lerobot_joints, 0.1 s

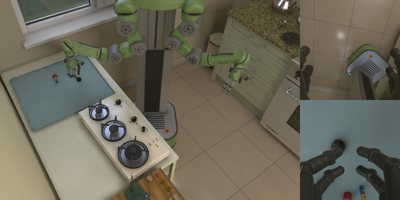R joints 91 -27 77 58 127 140 50, 74 -574 883, 1 0 -100, 97 -26 1, 21, tips 19 -18 146, 18 19 147, -18 18 146, -18 -18 146. L joints 65 -32 79 68 63 -152 130, 227 515 911, 0 0 -100, 66 -75 0, 126, tips 18 74 147, 18 -74 147, -18 -74 147, -18 74 147. Torso joints 715. Base. Camera 1507 -146 2235, -66 5 -75, 5 100 3
{"right_j1.pos": 91.3, "right_j2.pos": -26.7, "right_j3.pos": 76.9, "right_j4.pos": 58.3, "right_j5.pos": 126.8, "right_j6.pos": 139.7, "right_j7.pos": 50.1, "right_grip.pos": 17, "right_thumb_x.pos": 18.6, "right_thumb_y.pos": -18.4, "right_thumb_z.pos": 146.4, "right_index_x.pos": 18.4, "right_index_y.pos": 19.1, "right_index_z.pos": 146.6, "right_middle_x.pos": -18.4, "right_middle_y.pos": 18.4, "right_middle_z.pos": 146.5, "right_ring_x.pos": -18.4, "right_ring_y.pos": -18.2, "right_ring_z.pos": 146.3, "left_j1.pos": 65.0, "left_j2.pos": -32.2, "left_j3.pos": 78.7, "left_j4.pos": 67.7, "left_j5.pos": 63.1, "left_j6.pos": -151.8, "left_j7.pos": 129.9, "left_grip.pos": 100, "left_thumb_x.pos": 18.4, "left_thumb_y.pos": 74.0, "left_thumb_z.pos": 146.6, "left_index_x.pos": 18.4, "left_index_y.pos": -74.1, "left_index_z.pos": 146.5, "left_middle_x.pos": -18.4, "left_middle_y.pos": -74.1, "left_middle_z.pos": 146.5, "left_ring_x.pos": -18.4, "left_ring_y.pos": 74.1, "left_ring_z.pos": 146.5, "t1.pos": 715.4, "forward.pos": 0.0, "left.pos": 0.0, "turn_left.pos": 0.0}

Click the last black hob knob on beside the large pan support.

{"right_j1.pos": 95.4, "right_j2.pos": -24.2, "right_j3.pos": 74.4, "right_j4.pos": 57.4, "right_j5.pos": 127.9, "right_j6.pos": 137.6, "right_j7.pos": 49.4, "right_grip.pos": 17, "right_thumb_x.pos": 18.6, "right_thumb_y.pos": -18.7, "right_thumb_z.pos": 146.3, "right_index_x.pos": 18.4, "right_index_y.pos": 19.0, "right_index_z.pos": 146.6, "right_middle_x.pos": -18.4, "right_middle_y.pos": 18.0, "right_middle_z.pos": 146.4, "right_ring_x.pos": -18.4, "right_ring_y.pos": -18.2, "right_ring_z.pos": 146.1, "left_j1.pos": 65.0, "left_j2.pos": -32.1, "left_j3.pos": 78.7, "left_j4.pos": 67.7, "left_j5.pos": 63.1, "left_j6.pos": -151.8, "left_j7.pos": 129.9, "left_grip.pos": 100, "left_thumb_x.pos": 18.4, "left_thumb_y.pos": 74.0, "left_thumb_z.pos": 146.6, "left_index_x.pos": 18.4, "left_index_y.pos": -74.1, "left_index_z.pos": 146.5, "left_middle_x.pos": -18.4, "left_middle_y.pos": -74.1, "left_middle_z.pos": 146.5, "left_ring_x.pos": -18.4, "left_ring_y.pos": 74.1, "left_ring_z.pos": 146.5, "t1.pos": 715.4, "forward.pos": -0.1, "left.pos": -0.1, "turn_left.pos": 0.0}
